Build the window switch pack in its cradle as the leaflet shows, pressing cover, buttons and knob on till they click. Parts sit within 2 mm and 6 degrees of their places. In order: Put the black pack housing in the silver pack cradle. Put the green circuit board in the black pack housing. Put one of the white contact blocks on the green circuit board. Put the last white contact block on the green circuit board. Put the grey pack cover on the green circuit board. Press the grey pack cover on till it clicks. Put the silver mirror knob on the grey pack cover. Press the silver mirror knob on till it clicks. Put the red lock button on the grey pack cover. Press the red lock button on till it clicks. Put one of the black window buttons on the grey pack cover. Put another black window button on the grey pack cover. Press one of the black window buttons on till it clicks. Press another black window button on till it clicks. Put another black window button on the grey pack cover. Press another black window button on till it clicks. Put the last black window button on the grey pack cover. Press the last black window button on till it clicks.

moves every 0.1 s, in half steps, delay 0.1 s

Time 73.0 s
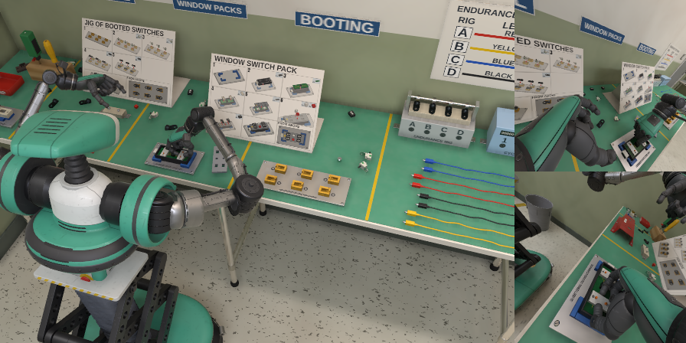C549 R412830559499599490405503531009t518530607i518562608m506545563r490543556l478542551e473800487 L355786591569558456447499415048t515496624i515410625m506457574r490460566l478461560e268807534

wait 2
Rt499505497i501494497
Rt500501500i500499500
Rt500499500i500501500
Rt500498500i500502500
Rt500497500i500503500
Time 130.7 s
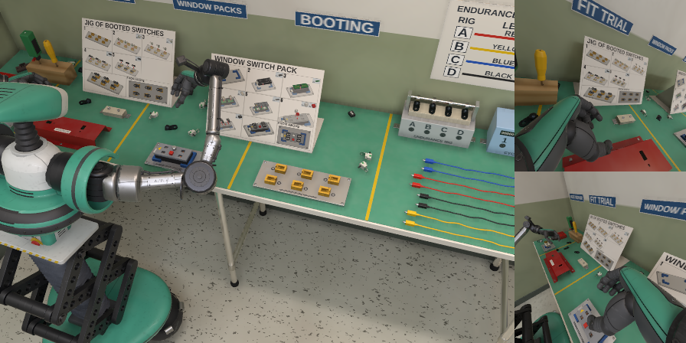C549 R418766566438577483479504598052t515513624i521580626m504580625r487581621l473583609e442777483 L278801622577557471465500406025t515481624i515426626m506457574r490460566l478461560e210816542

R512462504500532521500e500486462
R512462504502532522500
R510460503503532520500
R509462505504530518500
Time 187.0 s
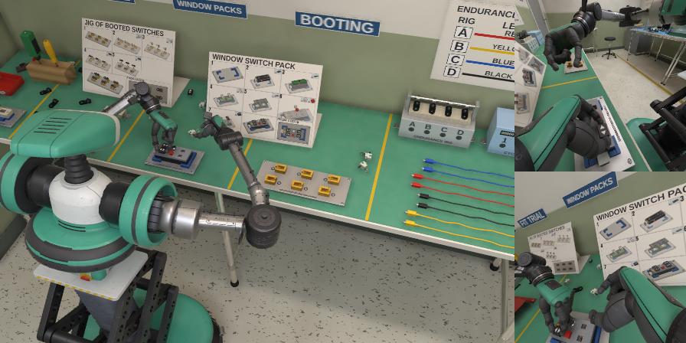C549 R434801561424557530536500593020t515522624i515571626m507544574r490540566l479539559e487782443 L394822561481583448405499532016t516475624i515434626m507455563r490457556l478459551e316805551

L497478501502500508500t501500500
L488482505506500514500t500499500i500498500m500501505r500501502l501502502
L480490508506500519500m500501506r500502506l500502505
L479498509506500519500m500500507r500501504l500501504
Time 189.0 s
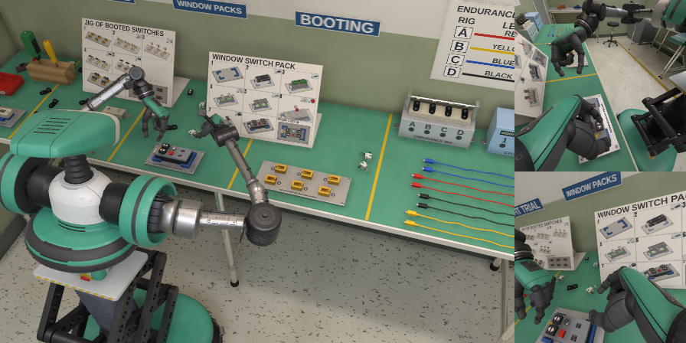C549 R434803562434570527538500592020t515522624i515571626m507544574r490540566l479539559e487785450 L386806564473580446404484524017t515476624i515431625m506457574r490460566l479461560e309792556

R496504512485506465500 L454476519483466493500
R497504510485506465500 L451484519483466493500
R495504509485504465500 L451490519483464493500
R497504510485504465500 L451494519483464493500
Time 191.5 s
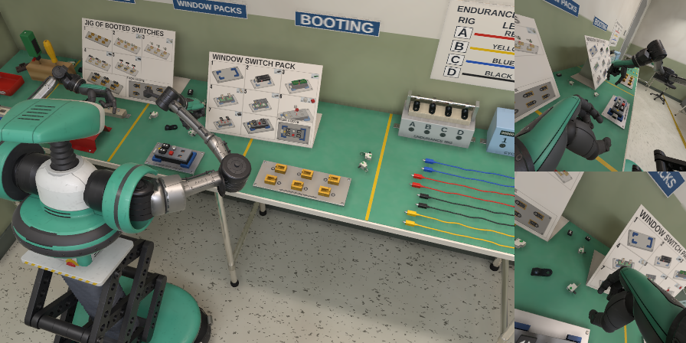C549 R419808583500600500549500587020t515522624i515571626m507544574r490540566l479539559e458787503 L340801593535557426410500457017t515476624i515431625m506457574r490460566l479461560e249801559

B527557494
B524553495
B521546495
B516536496
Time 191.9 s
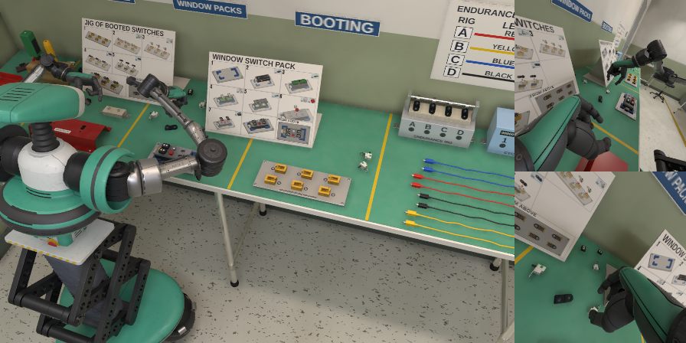C549 R402808600500600500551500586020t515522624i515571626m507544574r490540566l479539559e441787518 L324801610534557425409500458017t515476624i515431625m506457574r490460566l479461560e233801577

B511524498
B505511499
hold
hold
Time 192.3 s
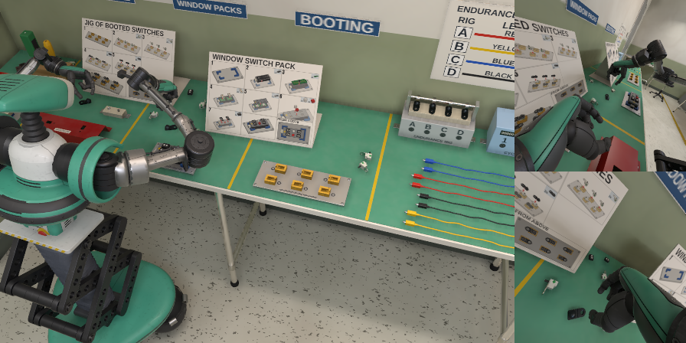C549 R396808606500600500551500586020t515522624i515571626m507544574r490540566l479539559e436787522 L318801617534557425409500459017t515476624i515431625m506457574r490460566l479461560e228801583

hold
hold
hold
hold
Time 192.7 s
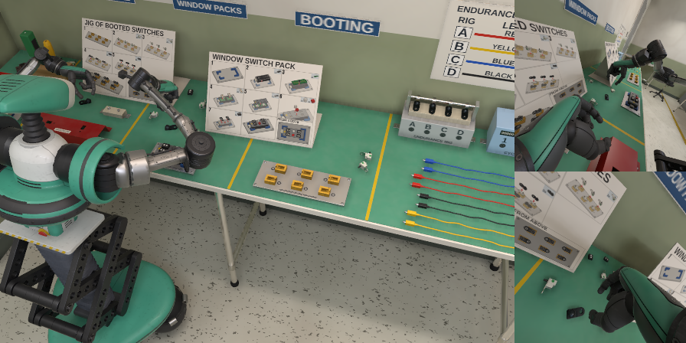C549 R396808605500600500551500586020t515522624i515571626m507544574r490540566l479539559e436787522 L318801617534557425409500459017t515476624i515431625m506457574r490460566l479461560e228801583

hold
R519504524
R537508554
R553512575
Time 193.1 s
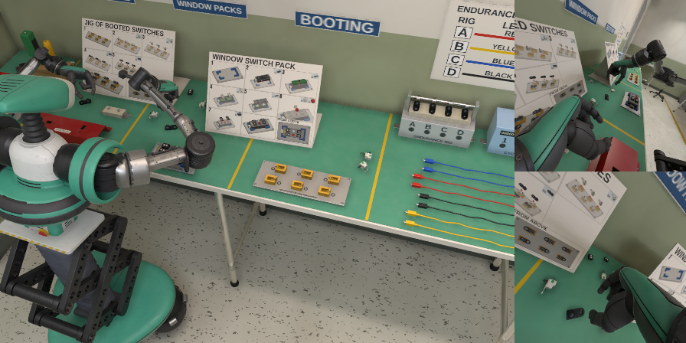C549 R399809608500600500551500586020t515522624i515571626m507544574r490540566l479539559e435787523 L319801616534557425409500459017t515476624i515431625m506457574r490460566l479461560e228801583

R560514584
R563516586
R563516586503498499500e479494536
R563518586e474490541
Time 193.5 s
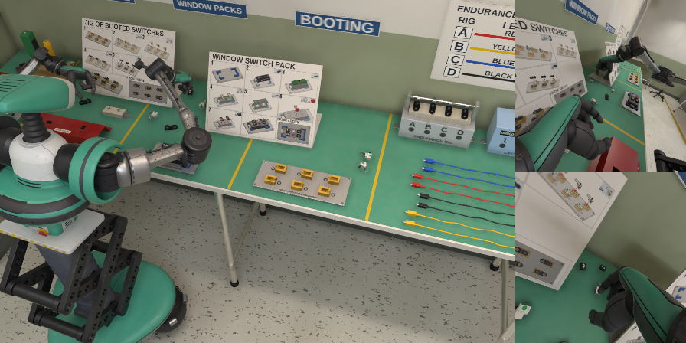C549 R411812625499600499551501586020t515522624i515571626m507544574r490540566l479539559e431787530 L319801616534557425409500459017t515476624i515431625m506457574r490460566l479461560e228801583

R562522587e467492546
R561524586e459492551
R561528582
R556530575
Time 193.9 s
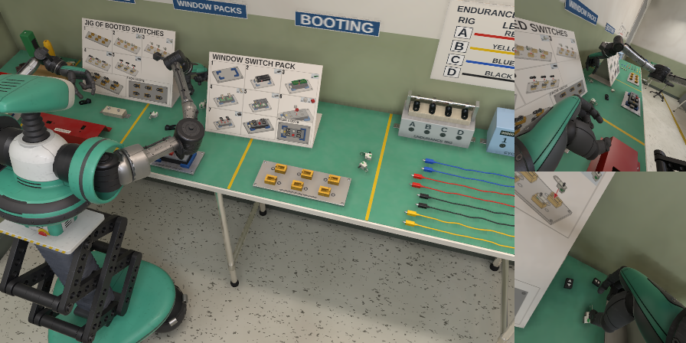C549 R424817643499600499550501586020t515522624i515571626m507544574r490540566l479539559e423785541 L319801616534557425409500459017t515476624i515431625m506457574r490460566l479461560e228801583

R546534563
R531536544
R520536526
R511526513
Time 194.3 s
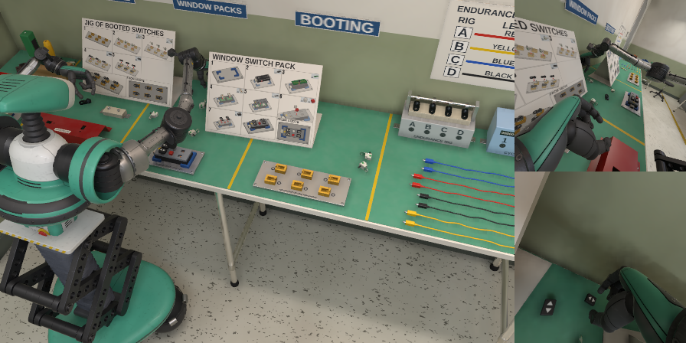C549 R432824654499600499550501586020t515522624i515571626m507544574r490540566l479539559e413783549 L319801616534557425409500459017t515476624i515431625m506457574r490460566l479461560e228801583

R504514505
R500508500501500498500
hold
R500502500
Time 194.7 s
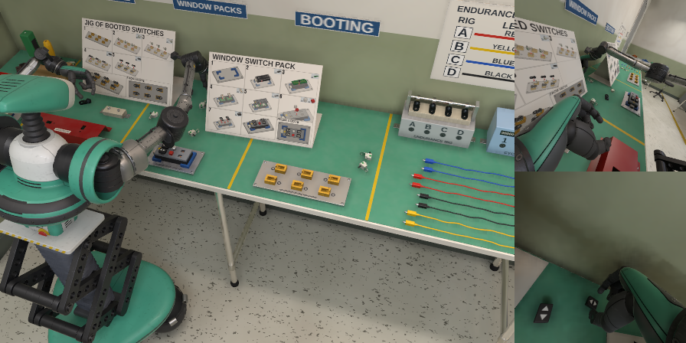C549 R433828655500600500550500586020t515522624i515571626m507544574r490540566l479539559e412784550 L319801616534557425409500459017t515476624i515431625m506457574r490460566l479461560e229801583

hold
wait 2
R500508500
R500518500
R500522500500498500500
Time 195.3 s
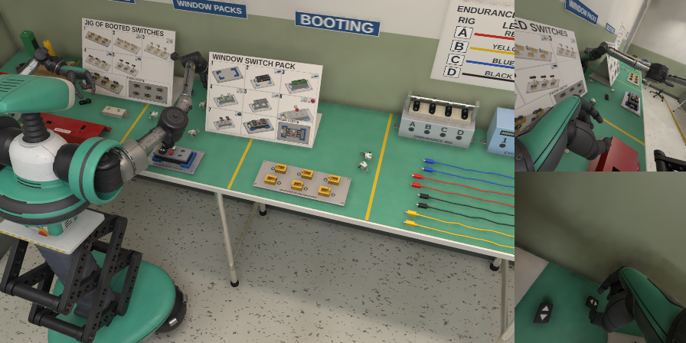C549 R433829655500600500550500586020t515522624i515571626m507544574r490540566l479539559e412785550 L319801616534557425409500459017t515476624i515431625m506457574r490460566l479461560e229801583

R500520500
R500516500
R500512500
R500508500
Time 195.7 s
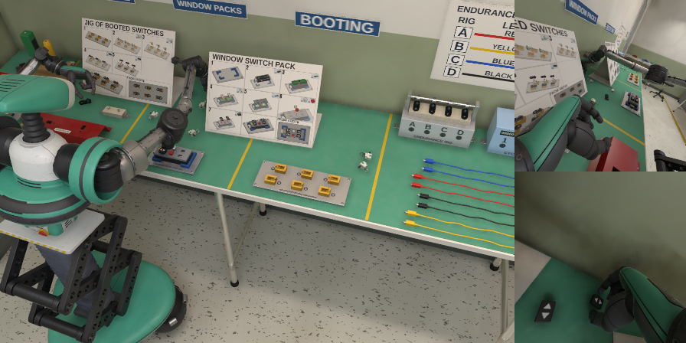C549 R433833656500600500550500587020t515522624i515571626m507544574r490540566l479539559e411786550 L319801616534557425409500459017t515476624i515431625m506457574r490460566l479461560e229801583

R501508498
hold
hold
R501498498t500503500i500497500
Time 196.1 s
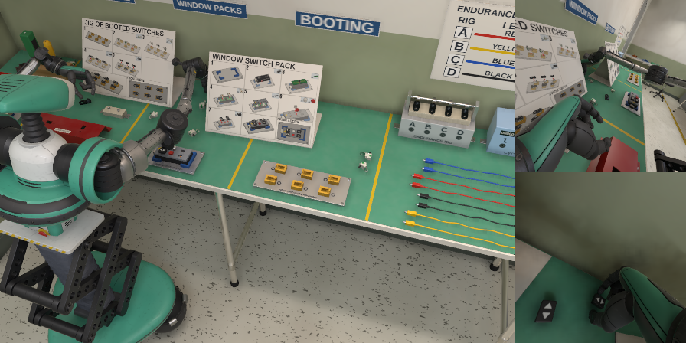C549 R433834656500600500550500587020t515522624i515571626m507544574r490540566l479539559e411787550 L319801616534557425409500459017t515476624i515431625m506457574r490460566l479461560e228801583

R501494498t500505500i500494500
R500492500
Rt500504500i500494500
Rt500504500i500494500
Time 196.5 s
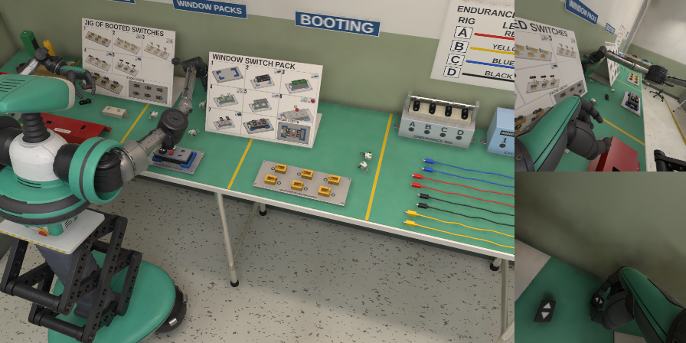C549 R433833656500600500550500587012t515527624i515566626m507544574r490540566l479539559e411786550 L319801616534557425409500459017t515476624i515431625m506457574r490460566l479461560e229801583

Ri500494500
Rt500504500i501494500
R501496498t500501500i501496499
R499480497t500507498i501492497m500500499r500500499l500501499
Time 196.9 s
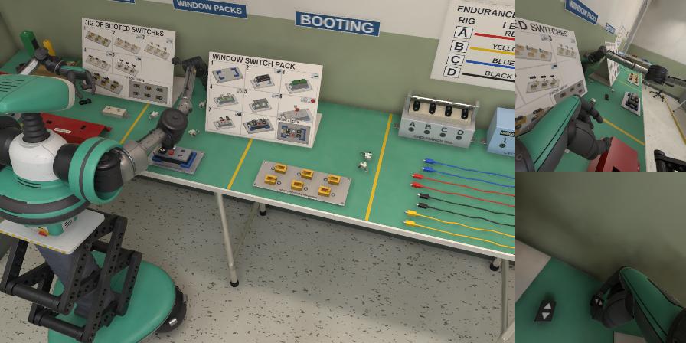C549 R433833655500600500550500587008t515529625i516561626m507544574r490540566l479539559e411786550 L319801616534557425409500459017t515476624i515431625m506457574r490460566l479461560e229801583

R497460496t501512496i502487495m500500497r500500497l501500497
R493440492t501515495i502487495
R488428485t501515496i502486496m500500497r500500497l501501497
R477424470m500500497r500500497l501500498e538480475
